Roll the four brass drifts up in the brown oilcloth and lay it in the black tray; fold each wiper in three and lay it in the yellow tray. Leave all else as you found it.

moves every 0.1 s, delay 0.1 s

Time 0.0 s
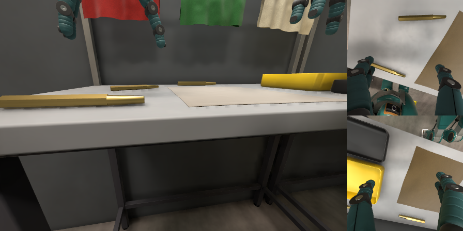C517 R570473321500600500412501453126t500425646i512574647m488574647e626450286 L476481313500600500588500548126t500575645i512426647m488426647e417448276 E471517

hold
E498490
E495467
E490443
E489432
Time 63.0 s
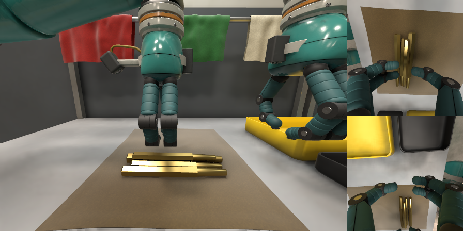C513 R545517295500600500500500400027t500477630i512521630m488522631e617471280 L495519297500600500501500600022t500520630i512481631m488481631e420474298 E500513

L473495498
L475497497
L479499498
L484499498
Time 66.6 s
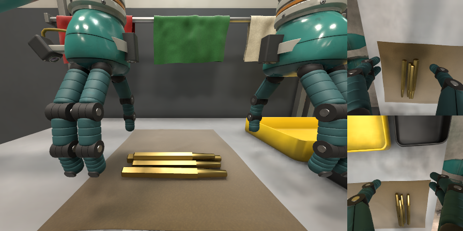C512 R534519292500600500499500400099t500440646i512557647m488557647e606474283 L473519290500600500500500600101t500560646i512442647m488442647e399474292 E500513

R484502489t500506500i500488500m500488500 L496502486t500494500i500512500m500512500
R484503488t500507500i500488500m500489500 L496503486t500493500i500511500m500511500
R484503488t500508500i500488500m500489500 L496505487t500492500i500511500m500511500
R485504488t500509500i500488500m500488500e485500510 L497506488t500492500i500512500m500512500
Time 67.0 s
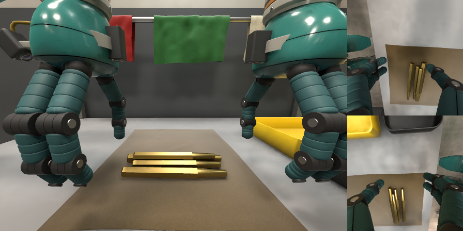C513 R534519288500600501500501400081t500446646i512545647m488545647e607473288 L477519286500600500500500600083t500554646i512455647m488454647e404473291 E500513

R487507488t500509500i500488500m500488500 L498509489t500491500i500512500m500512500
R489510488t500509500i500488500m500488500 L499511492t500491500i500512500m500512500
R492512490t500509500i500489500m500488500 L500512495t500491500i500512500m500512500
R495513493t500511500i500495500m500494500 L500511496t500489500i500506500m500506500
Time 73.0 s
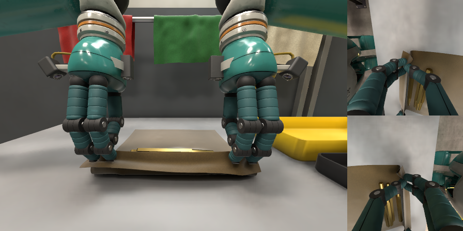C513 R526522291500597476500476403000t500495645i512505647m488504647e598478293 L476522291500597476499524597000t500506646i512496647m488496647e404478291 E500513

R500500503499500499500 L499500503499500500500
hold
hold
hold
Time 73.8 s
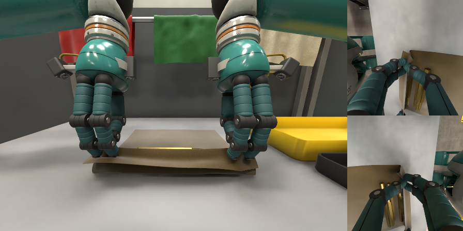C513 R526521292500597474500474403000t500495645i512505647m488504647e598478293 L476521292501597474499526597000t500506646i512496647m488496647e404478291 E500513

hold
hold
hold
hold
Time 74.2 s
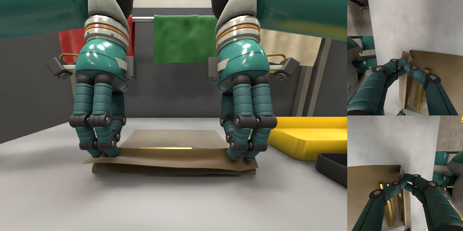C513 R526521292500597474500474403000t500495645i512505647m488504647e598478293 L476521292501597474499526597000t500506646i512496647m488496647e404478291 E500513

hold
hold
hold
hold
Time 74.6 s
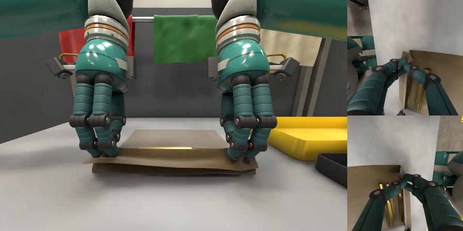C513 R526521292500597474500474403000t500495645i512505647m488504647e598478293 L476521292501597474499526597000t500506646i512496647m488496647e404478291 E500513

hold
hold
hold
hold
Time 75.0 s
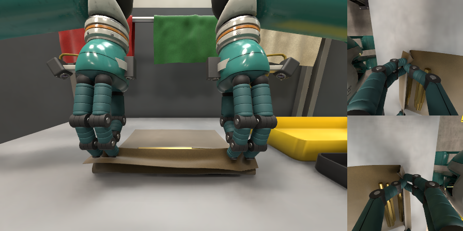C513 R526521292500597474500474403000t500495645i512505647m488504647e598478293 L476521292501597474499526597000t500506646i512496647m488496647e404478291 E500513

hold
hold
hold
hold
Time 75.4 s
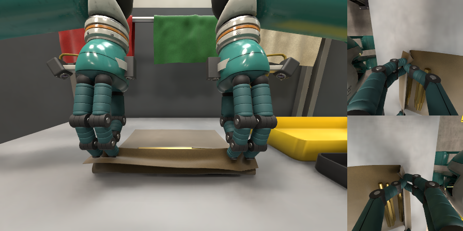C513 R526521292500597474500474403000t500495645i512505647m488504647e598478293 L476521292501597474499526597000t500506646i512496647m488496647e404478291 E500513

hold
hold
hold
hold
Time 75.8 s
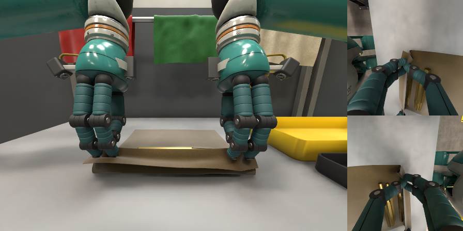C513 R526521292500597474500474403000t500495645i512505647m488504647e598478293 L476521292501597474499526597000t500506646i512496647m488496647e404478291 E500513

hold
hold
hold
hold
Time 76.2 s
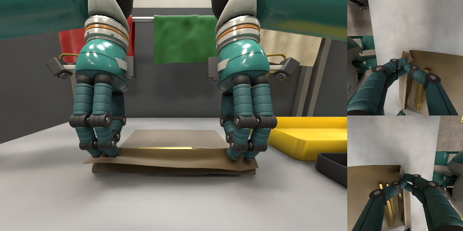C513 R526521292500597474500474403000t500495645i512505647m488504647e598478293 L476521292501597474499526597000t500506646i512496647m488496647e404478291 E500513

hold
hold
hold
hold
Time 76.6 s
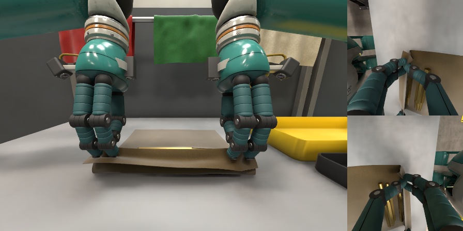C513 R526521292500597474500474403000t500495645i512505647m488504647e598478293 L476521292501597474499526597000t500506646i512496647m488496647e404478291 E500513

hold
hold
hold
hold
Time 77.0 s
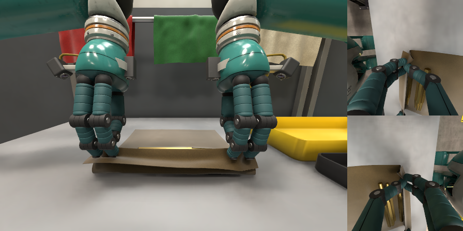C513 R526521292500597474500474403000t500495645i512505647m488504647e598478293 L476521292501597474499526597000t500506646i512496647m488496647e404478291 E500513

R501498501499500500500e501494500 L500498501499500500500
R501496504497500500500e501490501 L500496503497500500500
R501494507494500500500e499490502 L500494506494500500500e503493502
R500494509493500500500e497493502 L499494509493500500500e504490503
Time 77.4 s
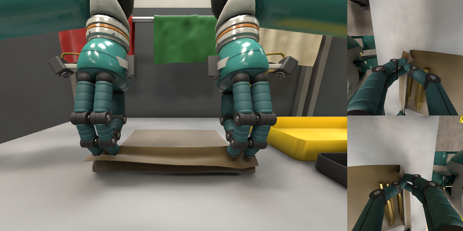C513 R526520293500596471500471404000t500495645i512505647m488504647e597475293 L476520293501596471499529596000t500506646i512496647m488496647e405477292 E500513

R500496511492500500500e495497502 L499496512492500500500e505491503
R500500512492500500500e494501503 L499500512492500500500e507495503
R501501512492500500500e493500503 L500501512492500500500e508496504
R501501512492500500500e493498504 L500501512492500500500e508497504
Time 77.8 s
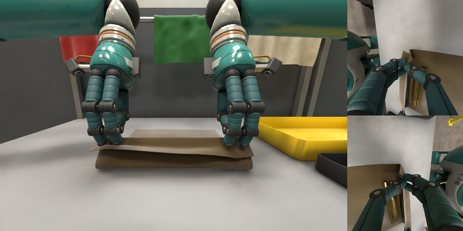C513 R526519297500592461500461408000t500495645i512505647m488504647e595474294 L476519297501592461500539592000t500505646i512496647m488496647e407474293 E500513

R501502512493500500500e492497504 L500502512492500501500e509497505
R500504512493500500500e492498504 L499504512493500501500e509497504
R500504510494500500500e492498503 L499504510494500500500e508497503
R500505509495500499500e493497503 L499504508495500500500e507497503
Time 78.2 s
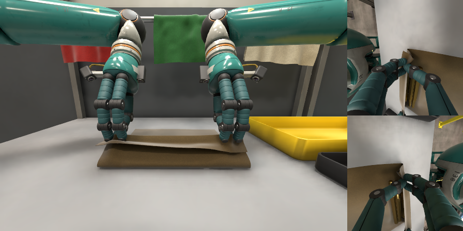C513 R526520302500586450501450414000t500495645i512505647m488504647e591473296 L476519302501586450499550586000t500505646i512496647m488496647e411473295 E500513

R501504506496501499500e495496502 L500504506e506497502
R501503504e497497501 L500504505498500501500e504497502
R501501503e499497501 Le502496501
Re500499500
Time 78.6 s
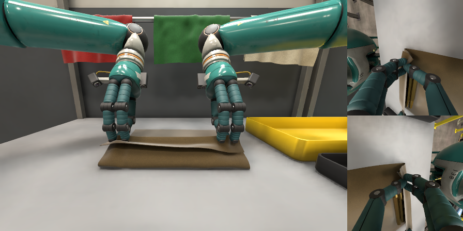C513 R526521304500584446500446416000t500495645i512505647m488504647e589472297 L476521304501584445499555584000t500505646i512496647m488496647e413472296 E500513

R500500500500500500500 L499500500
hold
L499502500500500500500
hold
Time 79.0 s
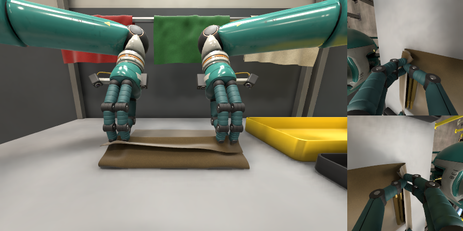C512 R520523304500584446499446416000t500495645i512505647m488504647e583474296 L470523304500584445500555584000t500505646i512496647m488496647e407473296 E500513

hold
hold
hold
hold
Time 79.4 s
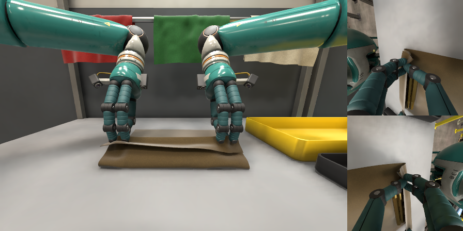C513 R526521304500584446500446416000t500495645i512505647m488504647e589472297 L476521304501584445500555584000t500505646i512496647m488496647e413472296 E500513

hold
hold
hold
hold
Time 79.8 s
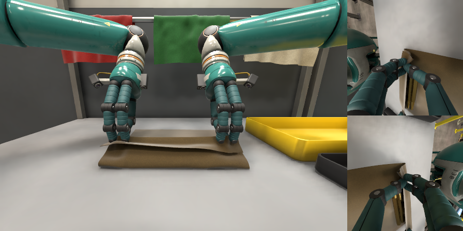C513 R526521304500584446500446416000t500495645i512505647m488504647e589472297 L476521304501584445500555584000t500505646i512496647m488496647e413472296 E500513

hold
hold
hold
hold
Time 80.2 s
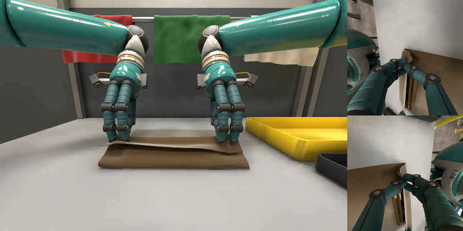C513 R526521304500584446500446416000t500495645i512505647m488504647e589472297 L476521304501584445500555584000t500505646i512496647m488496647e413472296 E500513

hold
hold
hold
hold
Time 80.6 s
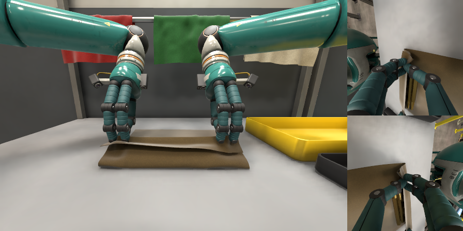C513 R526521304500584446500446416000t500495645i512505647m488504647e589472297 L476521304501584445500555584000t500505646i512496647m488496647e413472296 E500513

hold
hold
hold
hold
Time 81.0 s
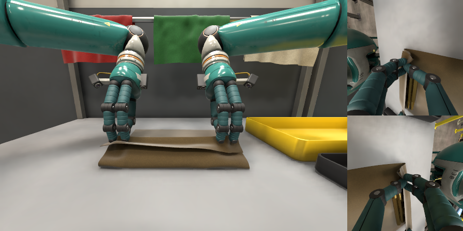C513 R526521304500584446500446416000t500495645i512505647m488504647e589472297 L476521304501584445500555584000t500505646i512496647m488496647e413472296 E500513

hold
hold
hold
hold
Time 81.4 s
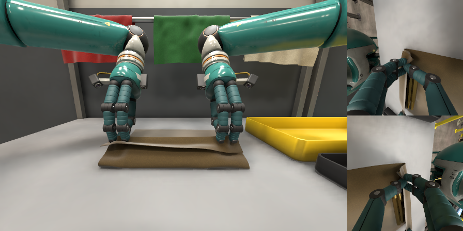C513 R526521304500584446500446416000t500495645i512505647m488504647e589472297 L476521304501584445500555584000t500505646i512496647m488496647e413472296 E500513

hold
hold
hold
hold
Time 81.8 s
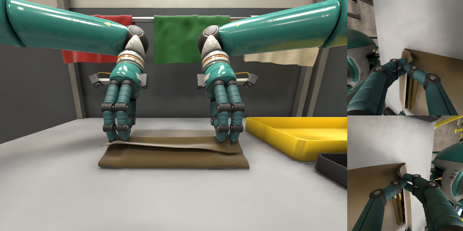C513 R526521304500584446500446416000t500495645i512505647m488504647e589472297 L476521304501584445500555584000t500505646i512496647m488496647e413472296 E500513

hold
hold
hold
hold
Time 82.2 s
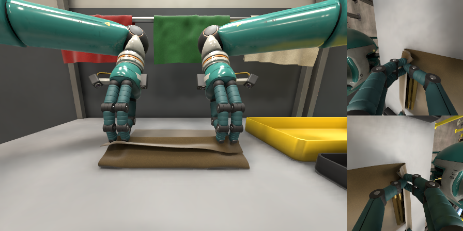C513 R526521304500584446500446416000t500495645i512505647m488504647e589472297 L476521304501584445500555584000t500505646i512496647m488496647e413472296 E500513

hold
hold
hold
R501501502 L500501502
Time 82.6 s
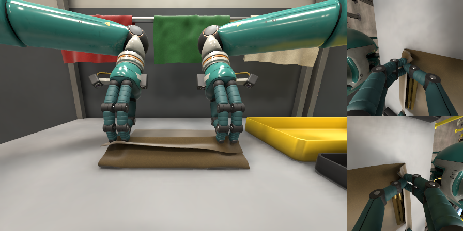C513 R526521304500584446500446416000t500495645i512505647m488504647e589472297 L476521304501584445500555584000t500505646i512496647m488496647e413472296 E500513

R501502503 L500502503
R501504505 L499504505
R500505506 L499505506
R500506506 L499506506
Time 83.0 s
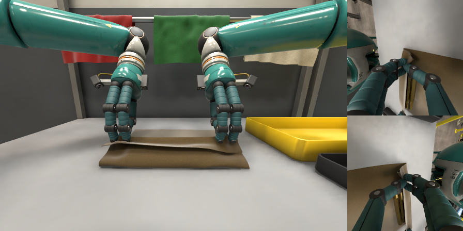C513 R526522306500584446500446416000t500495645i512505647m488504647e589472297 L476522306501584446500554584000t500505646i512496647m488496647e414472296 E500513

R501506506 L499506506
R501506505 L500506505
R501505504 L500506504
R500504502 L499505503
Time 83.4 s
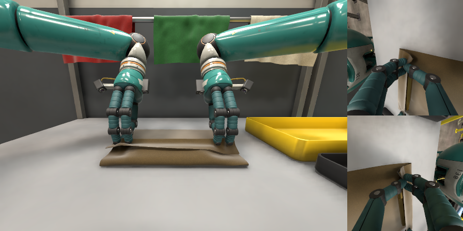C513 R526524308500584445500445416000t500495645i512505647m488504647e587474298 L476524308501584445500555584000t500505646i512496647m488496647e415473296 E500513

R500503501 L499503502
R501502501
hold
hold
